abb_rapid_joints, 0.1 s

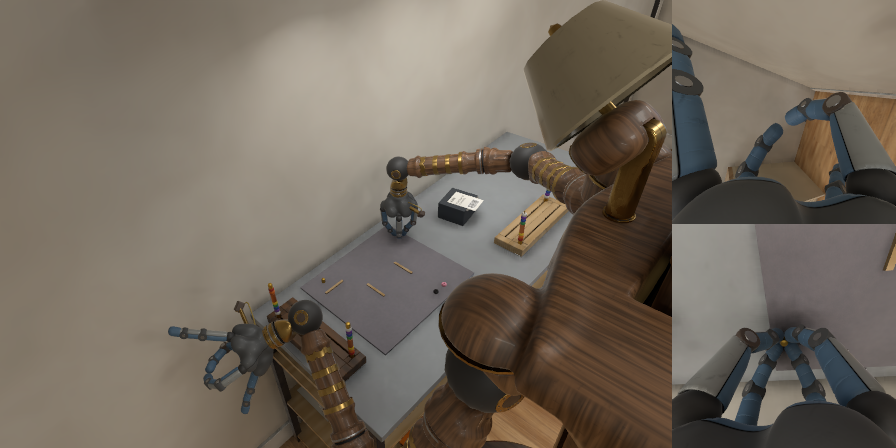R joints 46 74 -97 72 77 -78 -12, 786 -367 868, 0 0 -100, 76 65 0, 10, tips 0 -14 181, 15 0 181, 0 15 181, -15 0 180. L joints 68 22 -75 123 -43 -97 127, 646 509 1066, 43 83 -36, 79 -54 -28, 12, tips 0 16 163, 144 0 159, 0 -16 163, -143 0 160. Torso joints 392. Base. Camera -98 653 2023, 60 -49 -63, -69 -72 -10
T_ROB_R: MoveAbsJ [46.3,74.3,-97.2,72.3,76.8,-78.3,-12.3], vmax, fine, tool0;
T_ROB_R: g_MoveTo 10.0;
T_ROB_R: Set_thumb [0.0,-14.2,180.8];
T_ROB_R: Set_index [15.0,0.1,180.7];
T_ROB_R: Set_middle [0.0,15.5,180.8];
T_ROB_R: Set_ring [-15.5,0.0,180.2];
T_ROB_L: MoveAbsJ [68.3,21.5,-74.6,123.0,-43.2,-97.4,126.8], vmax, fine, tool0;
T_ROB_L: g_MoveTo 12.0;
T_ROB_L: Set_thumb [0.0,16.0,162.6];
T_ROB_L: Set_index [144.0,0.2,159.5];
T_ROB_L: Set_middle [0.2,-15.6,162.6];
T_ROB_L: Set_ring [-143.1,0.0,160.2];
Set_torso [392.4];
Set_base [0.0,0.0,0.0];

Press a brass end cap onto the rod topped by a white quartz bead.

T_ROB_R: MoveAbsJ [46.2,74.2,-97.2,72.1,76.7,-78.2,-12.4], vmax, fine, tool0;
T_ROB_R: g_MoveTo 0.0;
T_ROB_R: Set_thumb [0.0,-1.8,172.1];
T_ROB_R: Set_index [-3.0,0.0,168.6];
T_ROB_R: Set_middle [0.0,-3.0,168.7];
T_ROB_R: Set_ring [2.0,0.0,169.0];
T_ROB_L: Set_thumb [0.0,16.1,162.6];
T_ROB_L: Set_index [146.3,0.2,157.3];
T_ROB_L: Set_middle [0.2,-15.3,162.0];
T_ROB_L: Set_ring [-146.9,0.0,156.5];
